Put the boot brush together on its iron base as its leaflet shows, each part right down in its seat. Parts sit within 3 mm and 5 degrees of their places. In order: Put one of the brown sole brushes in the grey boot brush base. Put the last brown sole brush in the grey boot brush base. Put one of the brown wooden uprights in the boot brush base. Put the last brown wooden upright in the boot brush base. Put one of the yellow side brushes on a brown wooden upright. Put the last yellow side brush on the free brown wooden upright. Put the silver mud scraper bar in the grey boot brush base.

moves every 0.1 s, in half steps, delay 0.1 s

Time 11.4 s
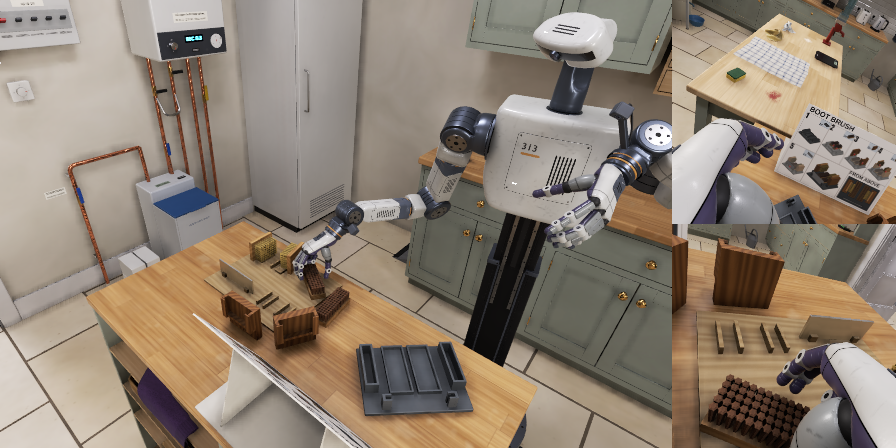C532 R490706500495595468404486475066t515507625i524587625m506588625r490540566l478539559e589671559 L601595415420557521515485598096t515512623i521394624m504394625r487393622l472396602e701599383

Rt500508500i500495500m500495500r500500499l501500499
Rt500494500i500503500m500501501r500500501l501500501
Rt500510500i500488500m500488500 L505500489500498500500
Rt500510500i500488500m500488500l500500501 L516500467500496500500
R500488500m500488500e493494510 L528500440500488500500
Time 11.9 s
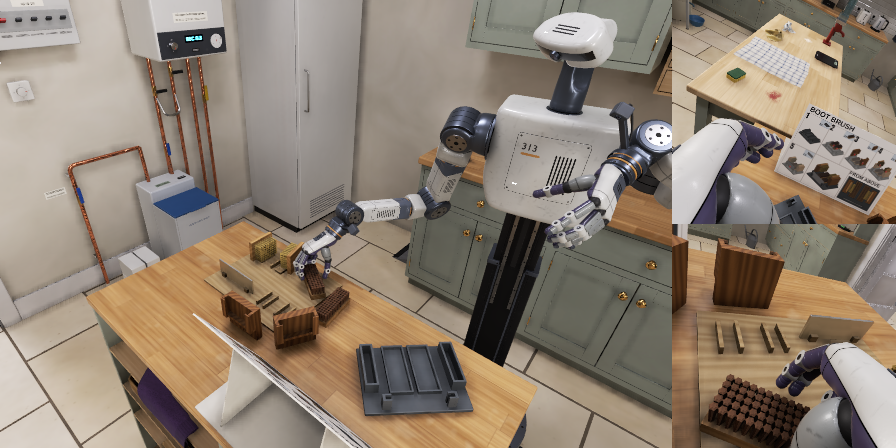C532 R489706500495595468404487475050t515514625i524579626m506580626r490540566l479539559e589671559 L601595414420557520514485598096t515512623i521394624m504394625r487393622l472396602e704600383

R501464498i500494500e483484528 L542500414500476500500
R512442487t500499500i500499500e484484526 L550500400500466500500
R528428469t501511497i499494499m500495498r500500499l500500499 L553500391500460500500
R550440444501502498500t502524493i499489497m500490496r500500497l501500497e504504493 L551500390500460500500
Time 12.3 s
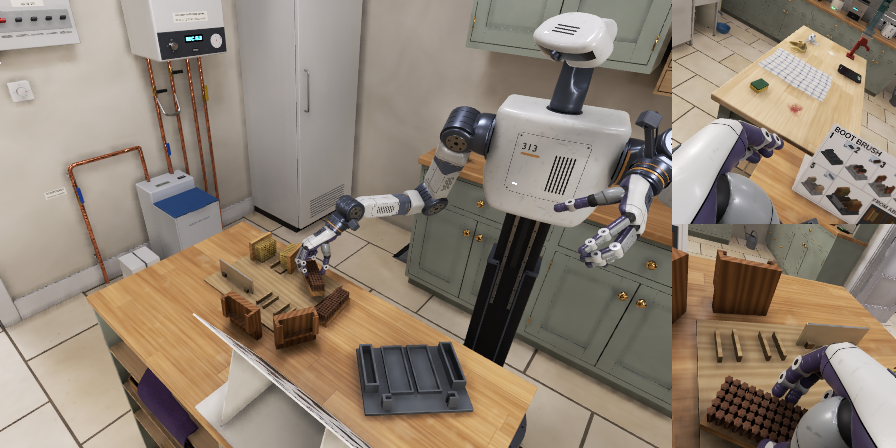C532 R491698499495595468404487475039t515518625i524572626m506573626r490540566l479539560e587669563 L610595396418557506497485599096t515512623i521394624m504394625r487393622l472396602e717601387

R569466420502504499500t503533489i498483495m500484494e510506488 L547500397500464500500
R584490408502508499500t502523492m500488496r500500497e504504493 L540500414500474500500
R497500503500500500500t498486505i501506502m500505503r500500502l500500502e500500500 L497500503500502500500
Rt498487506i501506503m500505504r500500502l500500502 L483500537
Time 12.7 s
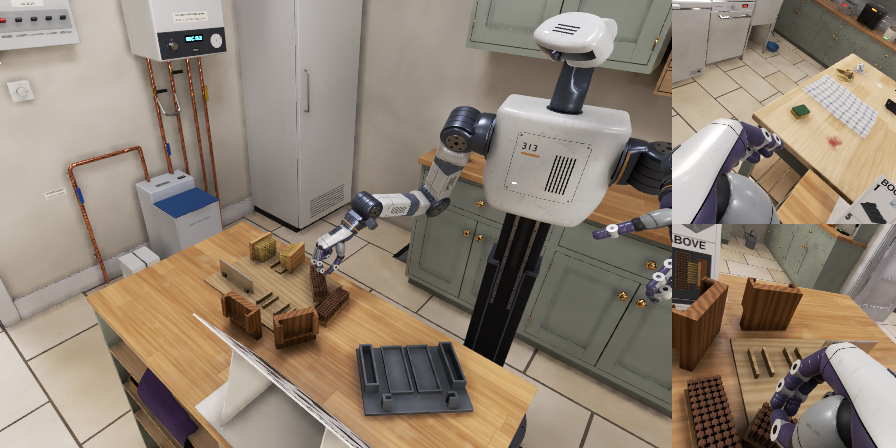C532 R503692485494595470403487478000t517548617i522558622m506558621r490540563l479539557e588669561 L618595377418557490477485596096t515512623i521394624m504394625r487393622l472396602e723601390

Rt499497502i501501501m500501501r500501499l500501499
Rt502515494i499492498m500492497r500500497l501500497
Rr500500497l501500497
Rt499486504i501507502m500507503r500500503l500499502
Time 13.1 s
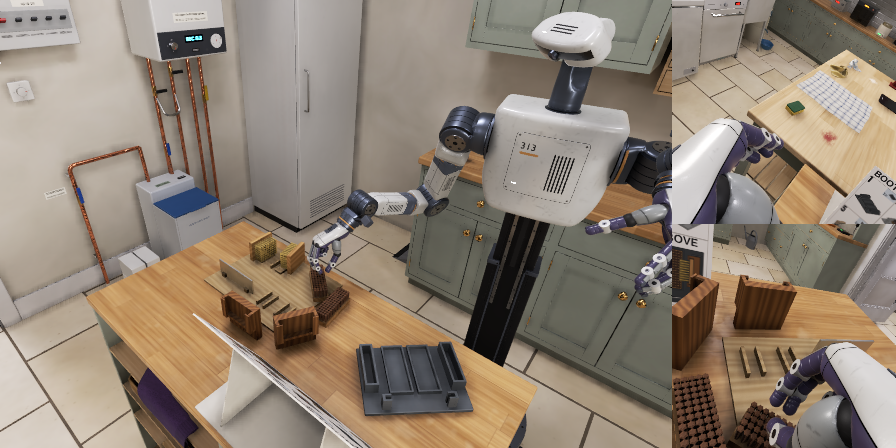C532 R498692491495595469404487477004t516541620i523560624m506560623r490541563l479540557e588669561 L615595383418557493482485597096t515512623i521394624m504394625r487393622l472396602e722601389

Rt498479507i501511503m500511504l500500504
Rt498480506m500510503l500500503
hold
Rt500497500
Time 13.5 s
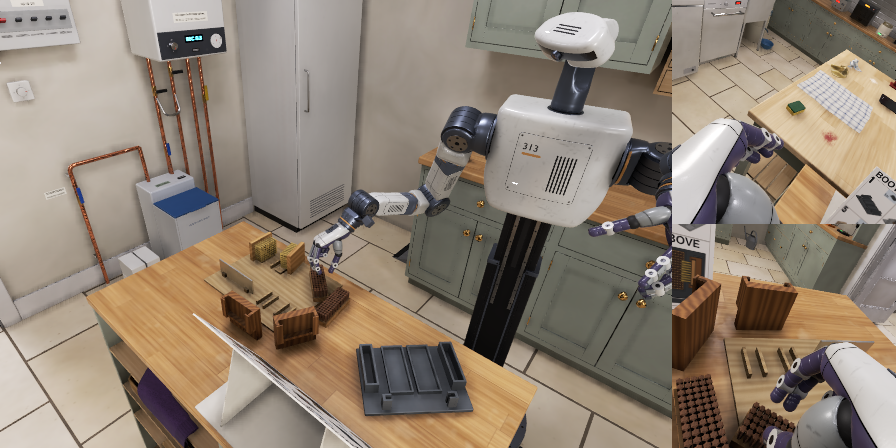C532 R498692490495595469404487477026t515527625i523568626m506568625r490540566l479539559e588669561 L616595382418557494482485597096t515512623i521394624m504394625r487393622l472396602e722601389

hold
R496504505500504500500t500490500i500509500m500509500e501498504
R487510521501514502500t500482500i500518500m500518500e501494511
R480516532501520502500e505494512
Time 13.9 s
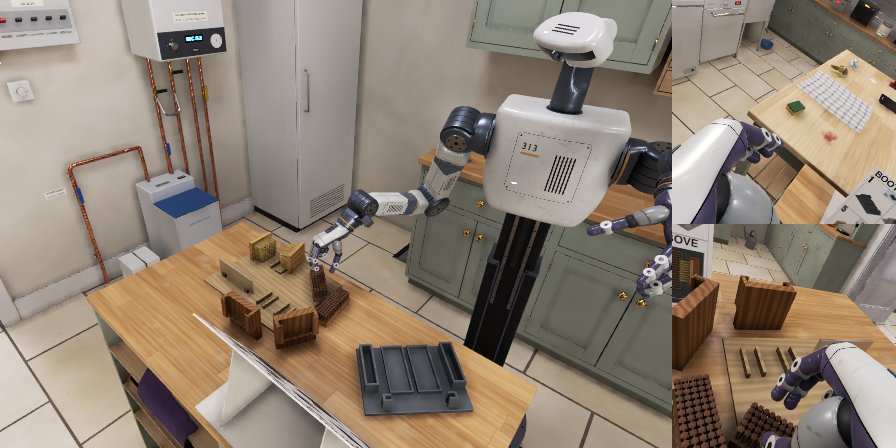C532 R498693491494595469403487479036t515521625i523573626m506573625r490540566l479539559e588669562 L616595382418557494482485597096t515512623i521394624m504394625r487393622l472396602e722601389

R480520534498518499500
R486516525498512499500
R494508513
hold
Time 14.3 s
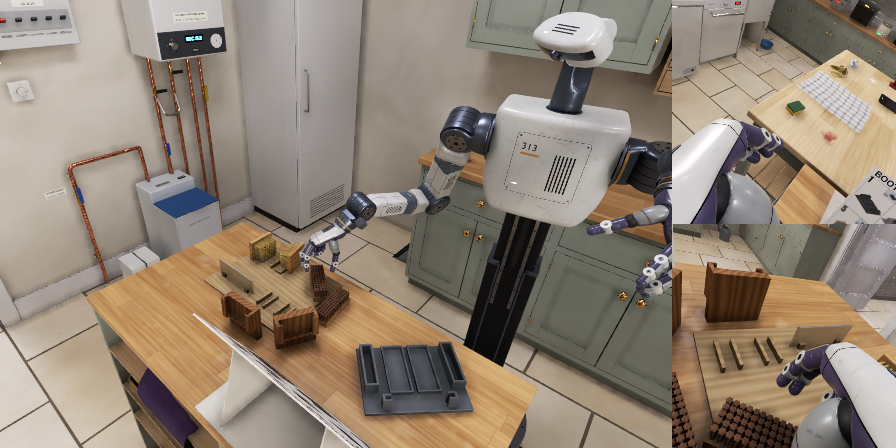C532 R494696497491595469402487489063t515508624i523586626m506586625r490540566l479539559e589668563 L616595382418557494482485597096t515512623i521394624m504394625r487393622l472396602e722601389

hold
hold
R498514499e495494511
R498528499e492488521
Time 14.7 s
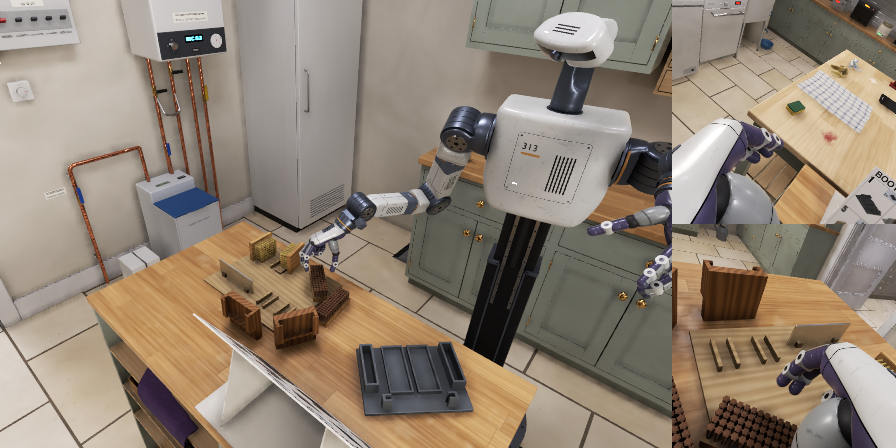C532 R494696497490595470401486489063t515507624i523586626m506586625r490540566l479539559e589668563 L616595382418557494482485597096t515512623i521394624m504394625r487393622l472396602e722601389

R499538502498500499500e497492516
R499540502e503498503
R500536500
R500528500
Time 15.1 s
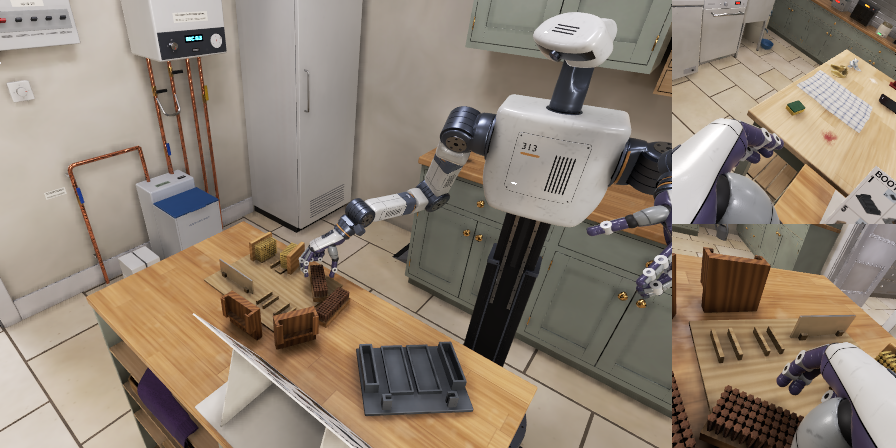C532 R494703497490595469401487490064t515507624i523586626m506586625r490540566l479539559e589667566 L616595382418557494482485597096t515512623i521394624m504394625r487393622l472396602e722601389

hold
R500506500
hold
hold
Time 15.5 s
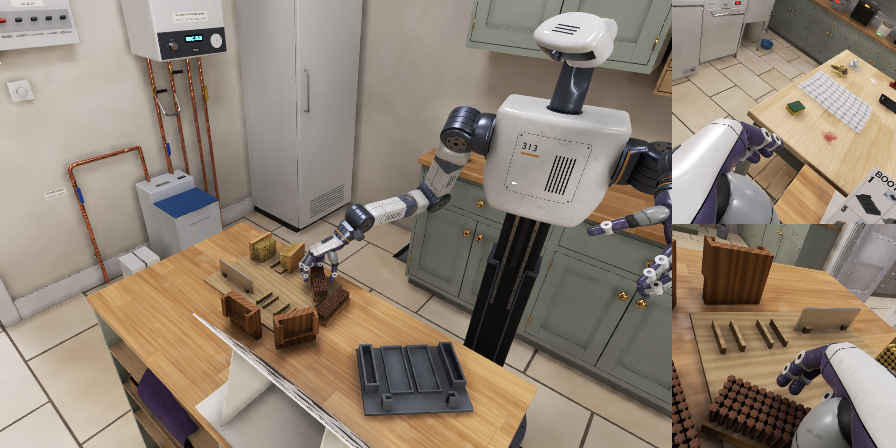C532 R494706497490595469401486489064t515507624i523586626m506586625r490540566l479539559e589667565 L616595382418557494482485597096t515512623i521394624m504394625r487393622l472396602e722601389

hold
Rt500512500i500490500m500488500
hold
Rt500512500i500490500m500488500
Rt500510500i500489500m500495500
Rt500503500i500494500m500495500
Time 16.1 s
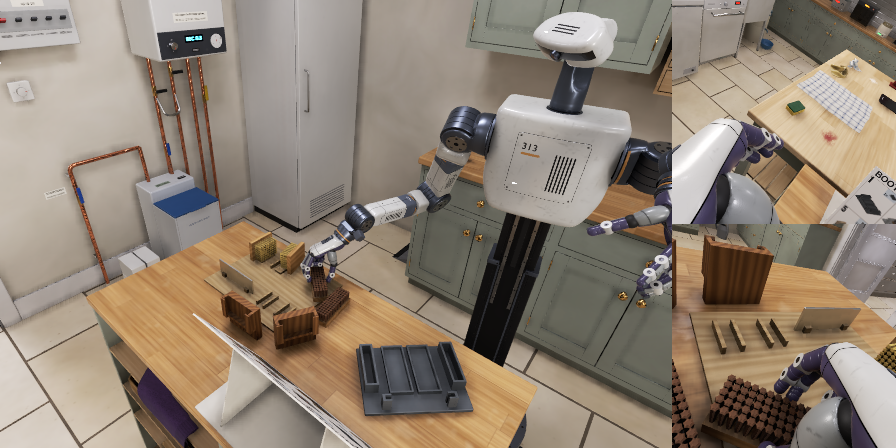C532 R494706497490595469401486490042t515518625i523577626m506575625r490540566l479539559e589667565 L616595382418557494482485597096t515512623i521394624m504394625r487393622l472396602e722601389

Rt500499500m500499500
Rt501510497i500494498m500494498r500500499
Rt502523494i499489497m500490496r500500497l500500498
Rt503532490i499485496m499486495
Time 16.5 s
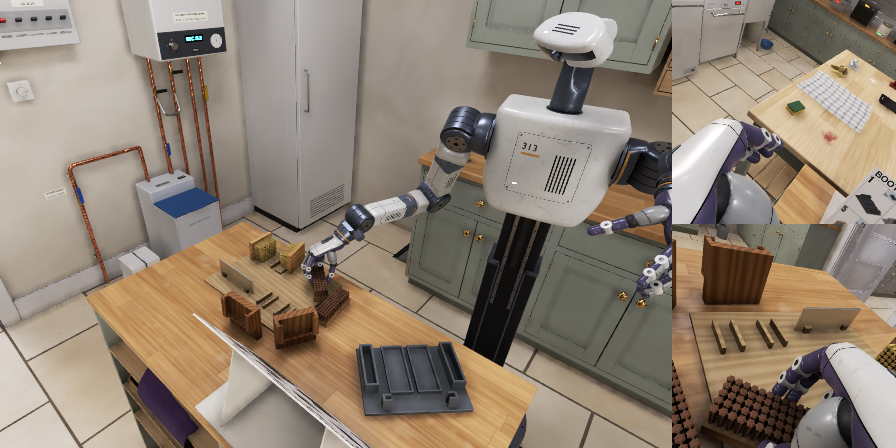C532 R494706497490595469401487490037t515520624i524572626m506572625r490540565l479539559e589667565 L616595382418557494482485597096t515512623i521394624m504394625r487393622l472396602e722601389

Rr500500497l501500497
R500484500t503531490i498484496m499485495r500500497
R500460500l501501498
R512440487r500500497l500500498
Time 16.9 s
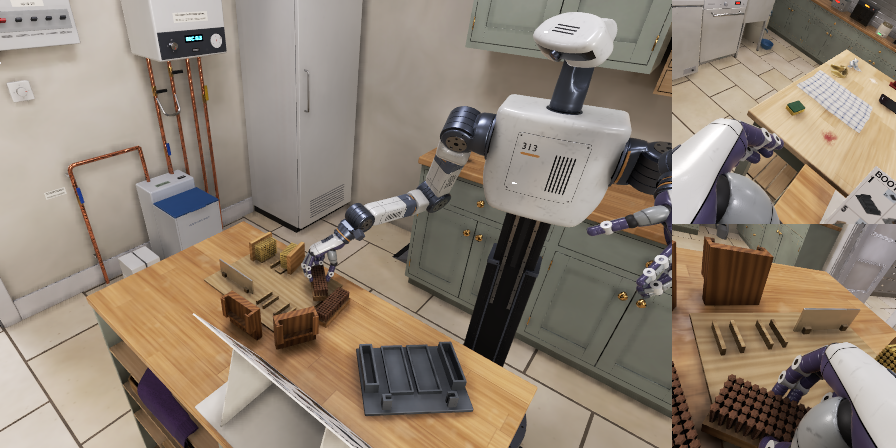C532 R494705497490595469401487490035t515521624i524572625m506572625r490540562l479539556e589667565 L616595382418557494482485597096t515512623i521394624m504394625r487393622l472396602e722601389

R534430464501502498500t503530491m500486496l500500498
R557442434t502528492i499485497r500500497l500500498e501512477
R577466410502502499500t502527492m500487496l500501498e496512478
R589490397502502499500t502526493i499486497r500501498l500501498e491514474
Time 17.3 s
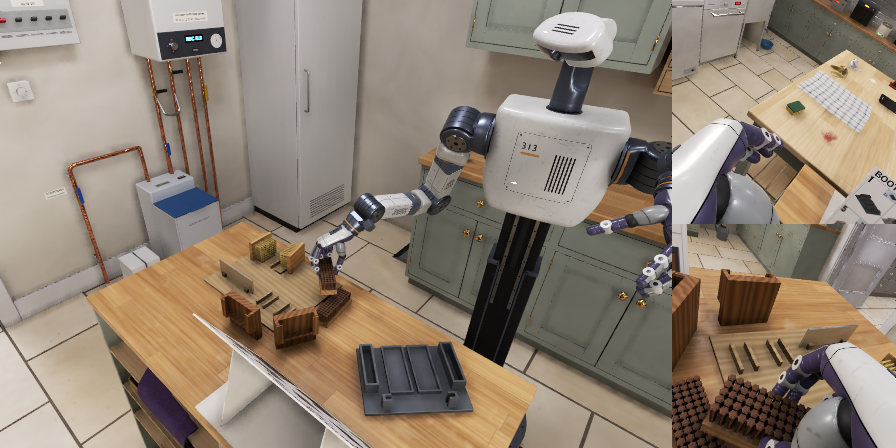C532 R502693488491595469401487491035t515521624i524572626m506572625r490540559l479540553e589668563 L616595382418557494482485597096t515512623i521394624m504394625r487393622l472396602e722601389

R592496394503504497500t502524494i499487497m500488497e486518464
R591496396t502523494i499488497m500489497r500501499l500501499e475520457
R591496396503502497500t502522494i498489497m499490497r499501499l500501499e465520448
R591498396501502496500t502521495i498490498e472524431 L500500500
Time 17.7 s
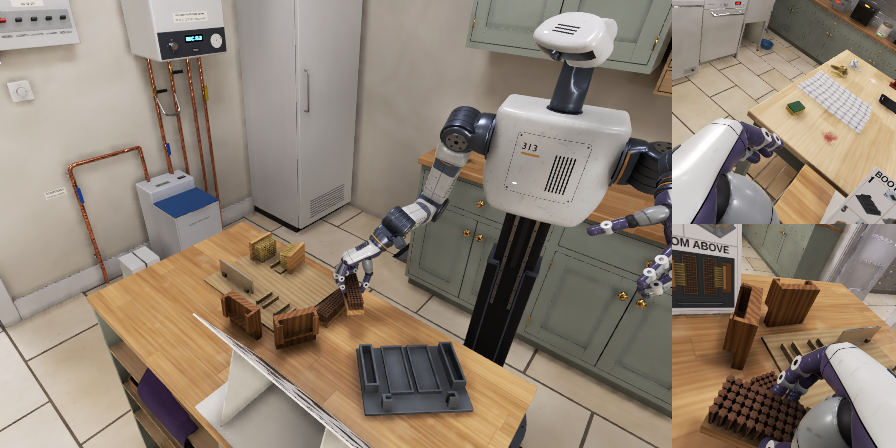C532 R520692467491595471401489493035t515521624i524571626m507572625r490541557l478541552e587672556 L616595382418557494482485597096t515512623i521394624m504394625r487393622l472396602e722601389

R591498396501504496500t502520495r499501499e472524419
R591498396504504495500t502523494i499489497r500501499e469522409
R592498394e458516402
R591498396503502497500t502524494i499488497m500489496r500501499e458510396
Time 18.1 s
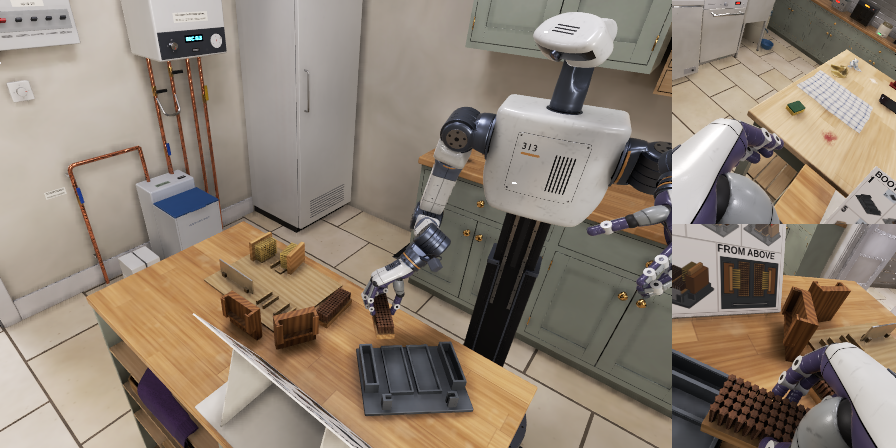C532 R539691446492596474401491496036t515521624i523572626m506572625r490542556l478541551e581676540 L616595382418557494482485597096t515512623i521394624m504394625r487393622l472396602e722601389

R591498398503502497500t502526493i499487497m500488496e489508388
R585506404501502496500t502527493e522506396
R577522416e540502420
R555536441
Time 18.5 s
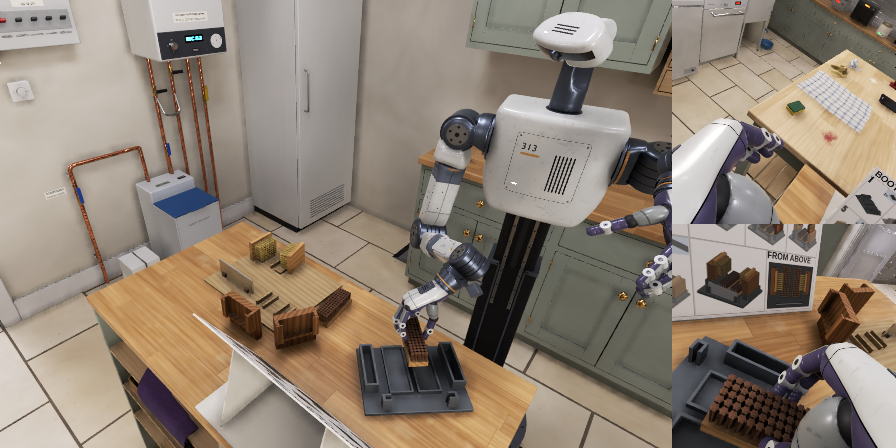C532 R558693424493597475400492498035t515521624i524571625m506572625r490543556l478541551e580678515 L616595382418557494482485597096t515512623i521394624m504394625r487393622l472396602e722601389

R527544473
R506538493
R499520502t502525493
hold
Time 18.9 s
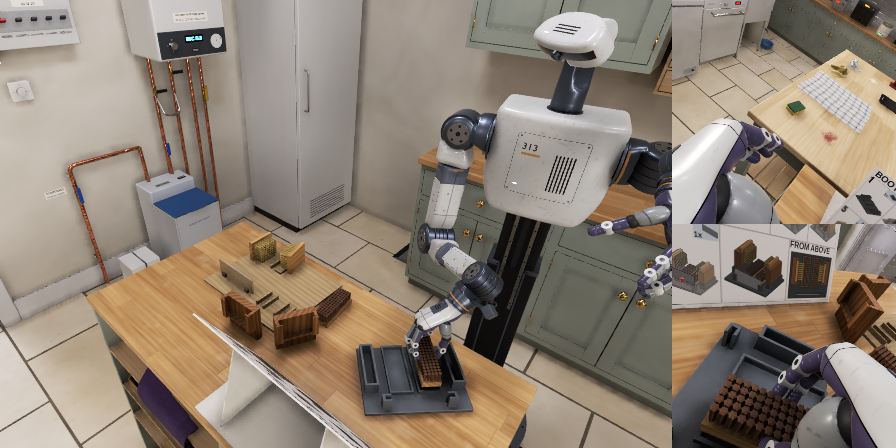C532 R562700421494597475400493497035t515521624i524571625m506572625r490543556l478541551e583678514 L616595382418557494482485597096t515512623i521394624m504394625r487393622l472396602e722601389

R500500500
hold
hold
R499504504504500501500
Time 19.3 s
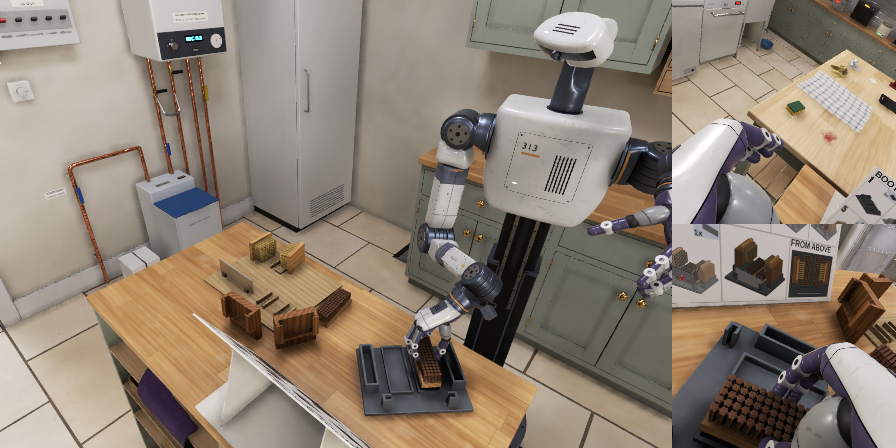C532 R562700420494597475400493497035t515521624i524571625m506572625r490543556l478541551e583678514 L616595382418557494482485597096t515512623i521394624m504394625r487393622l472396602e722601389

R501508504505498504500
R501510502505498504500
R502512501
R501508498
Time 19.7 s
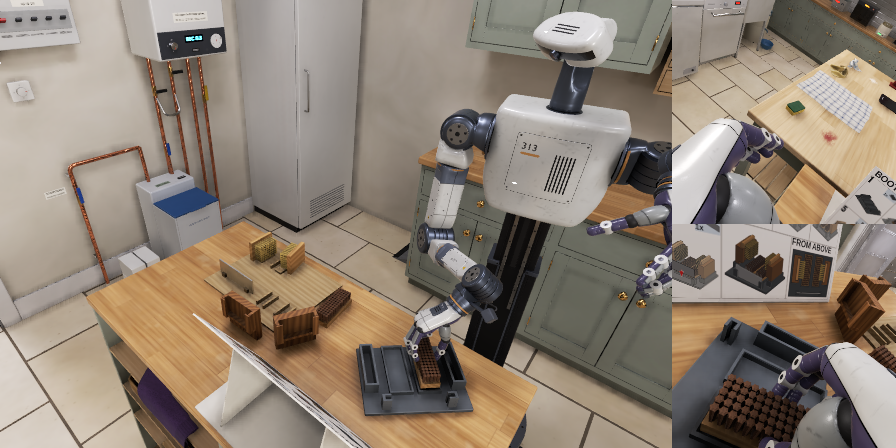C532 R562702421492597478400491496035t515521624i524571625m506572625r490543556l478541551e583678514 L616595382418557494482485597096t515512623i521394624m504394625r487393622l472396602e722601389

R501506496
R501506498496500499500
R499510502494500500500
R499512504492500500500e487502517
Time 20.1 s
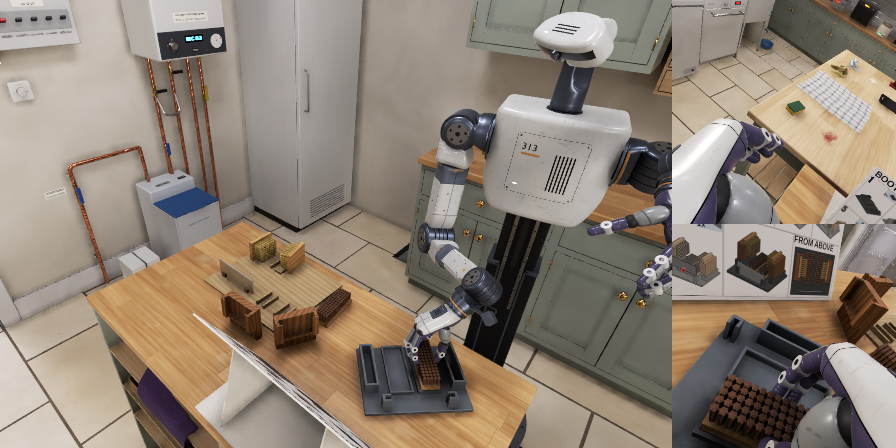C532 R562704421492597476400491496035t515521624i524571625m506572625r490543556l478541551e583678514 L616595382418557494482485597096t515512623i521394624m504394625r487393622l472396602e722601389

R501510504492500500500e479500515
R499508502e478498510
R499510502e480498504
R499512502e487498502
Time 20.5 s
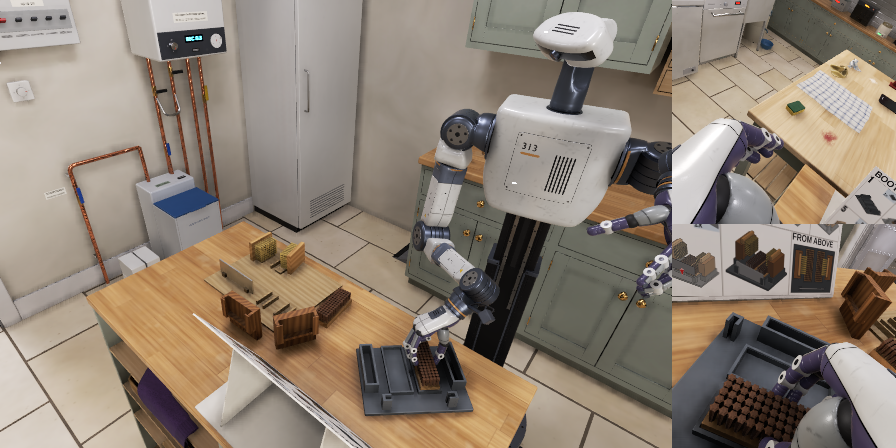C532 R562705421492596472400491497035t515521624i524571625m506571625r490543556l478541551e580678517 L616595382418557494482485597096t515512623i521394624m504394625r487393622l472396602e722601389

R499514502
R500500500
hold
hold
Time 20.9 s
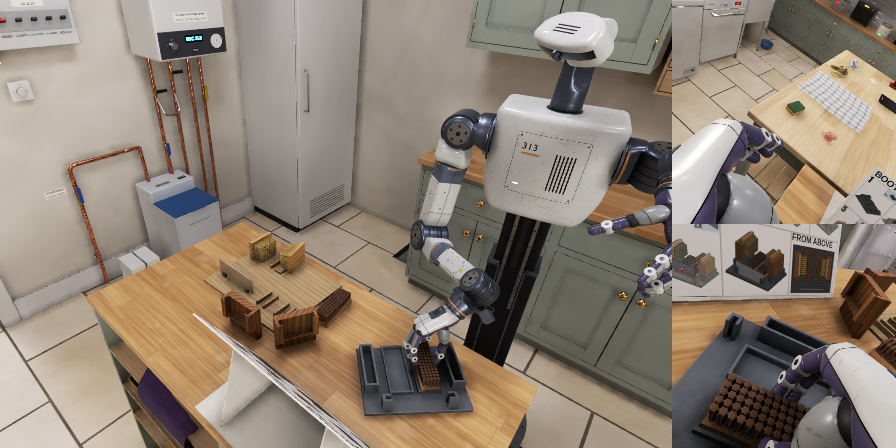C532 R562706421492596472400491497035t515521624i524571625m506571625r490543556l478541551e579678517 L616595382418557494482485597096t515512623i521394624m504394625r487393622l472396602e722601389

hold
hold
hold
R500500500t501516497i499493499m500493498
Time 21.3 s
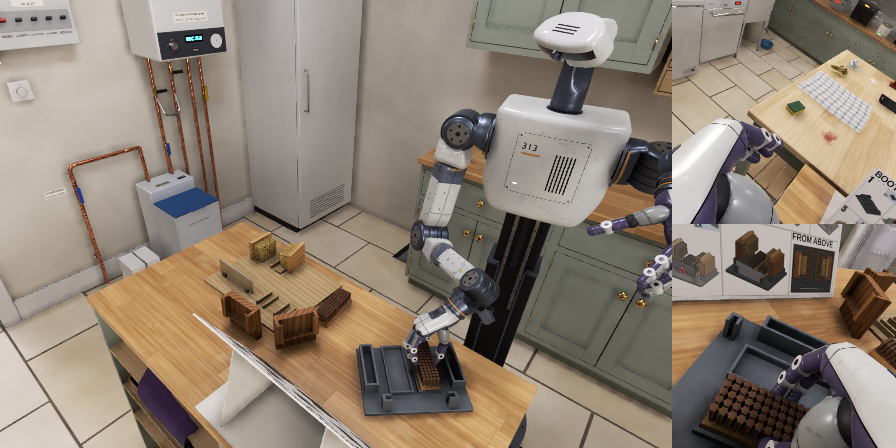C532 R562705421492596472400491497035t515521624i524571625m506571625r490543556l478541551e579678517 L616595382418557494482485597096t515512623i521394624m504394625r487393622l472396602e722601389

R500498500t500503500i500499500m500499500
Rt500498500i500502500m500502500
R500492500t500496500i500504500m500504500
R500474500t500493500i500508500m500508500r500499501l500499501
R495452503t500486500i500514500m500514500r500499502l501498503
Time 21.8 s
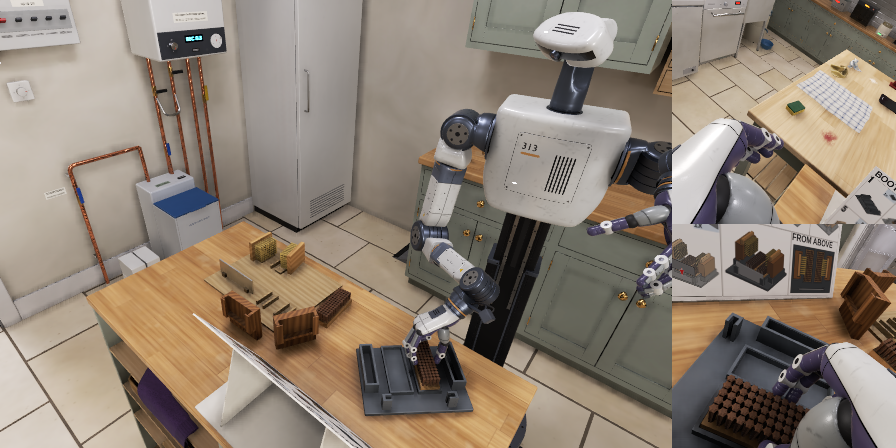C532 R562703421492596472400491497044t515516625i524576626m506576625r490543556l478541551e579678516 L616595382418557494482485597096t515512623i521394624m504394625r487393622l472396602e722601389

R477436520500504500500t500490500i500511500m500511500r500498506l501498505
R454434543500508500500m500506500r500499504
R426456566501520498500t500499500i500501500
R408486583501530496500r500498503l500500502e471496548
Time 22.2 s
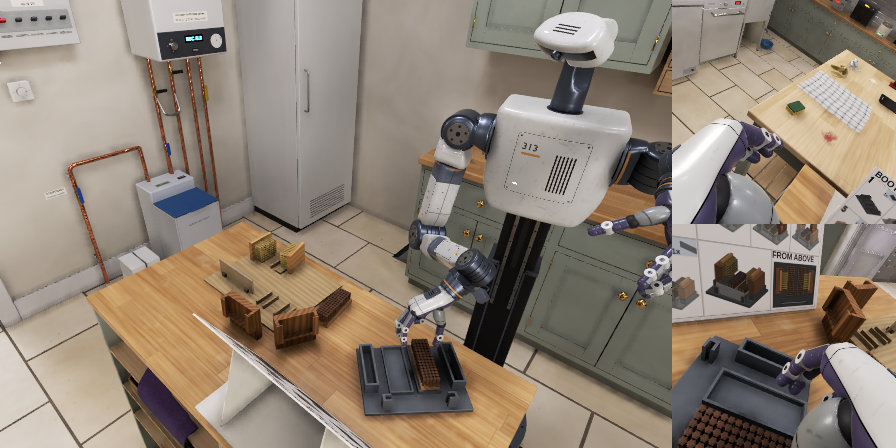C532 R554692429491596473400492503065t515507625i524586626m506586625r490541561l479539556e576678519 L616595382418557494482485597096t515512623i521394624m504394625r487393622l472396602e722601389

R399502593503536497500t500501500r500498503e473494555
R397506595502538499500r500499503l500500502e475494555
R400504591501538498500r500500502e483494549
R400504591499538498500l500500502e485492550
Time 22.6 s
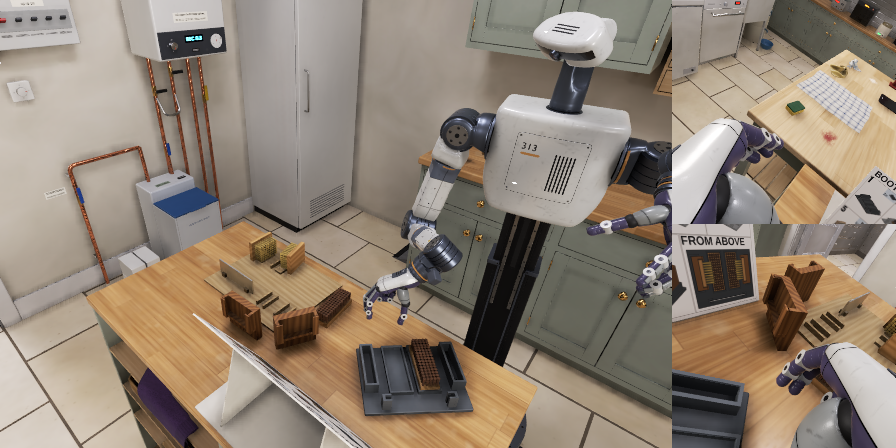C532 R536692445488596476403494525064t515507625i524586626m506586625r490539564l478539558e572677528 L616595382418557494482485597096t515512623i521394624m504394625r487393622l472396602e722601389

R399504593495538496500r500501501e488490549
R400506591493536494500r500501501e489490545
R405508587495530494500r500501501l501500501e487488542
R417510577497522497500e488486540
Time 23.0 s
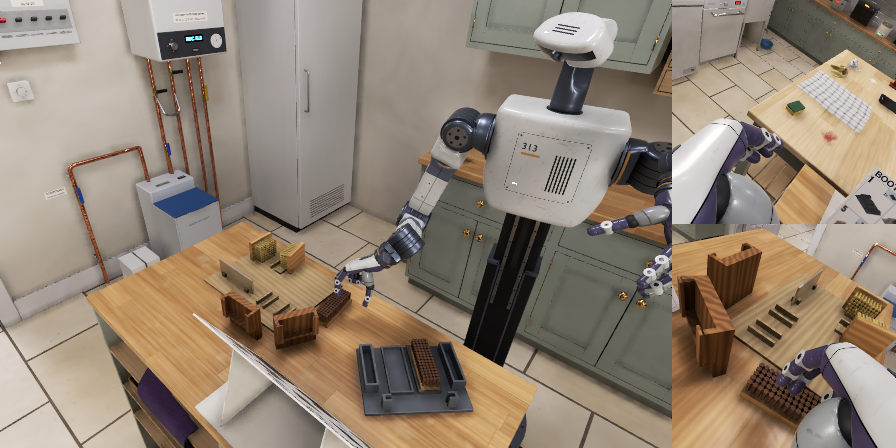C532 R515693464485596476413499549064t515507625i524586626m506586625r490540565l478539559e569675538 L616595382418557494482485597096t515512623i521394624m504394625r487393622l472396602e722601389

R442522554498512499500e496490534
R469532528e503496524
R490526512e505498512
R497512503
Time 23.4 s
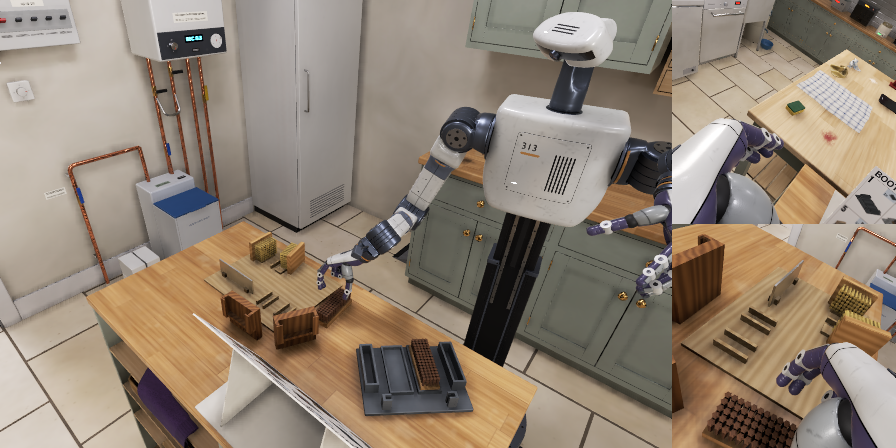C532 R505698474485596475416501555064t515507625i524586626m506586625r490540566l479539560e568673544 L616595382418557494482485597096t515512623i521394624m504394625r487393622l472396602e722601389

R500502500
hold
hold
R500512500500502500500
R500526500
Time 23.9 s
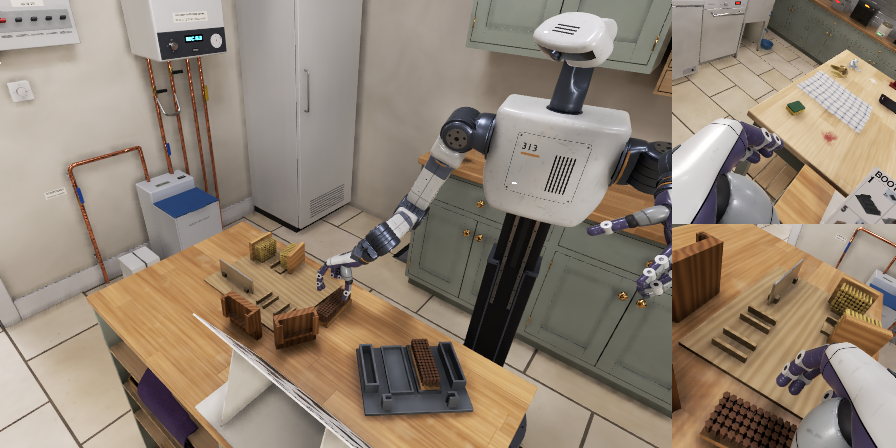C532 R505699474484596476417500555064t515507625i524586626m506586625r490540566l479539560e568673545 L616595382418557494482485597096t515512623i521394624m504394625r487393622l472396602e722601389

R502536501500504500500
R502538501
R499532502
R499524502
